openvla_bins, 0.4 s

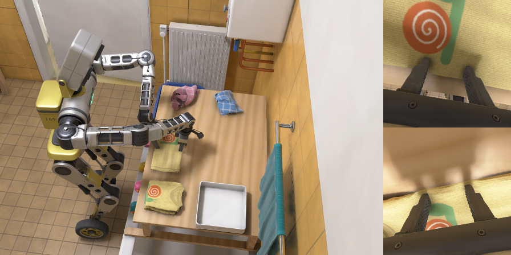R -54 90 2035, -16 60 78, -11 77 -62, 54. L -176 77 2037, 24 63 74, -11 77 -62, 54. Base. Camera 2484, 4 -62 -78

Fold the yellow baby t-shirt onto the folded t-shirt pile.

128 129 129 128 128 128 107 128 130 130 128 128 128 106 128 128 128
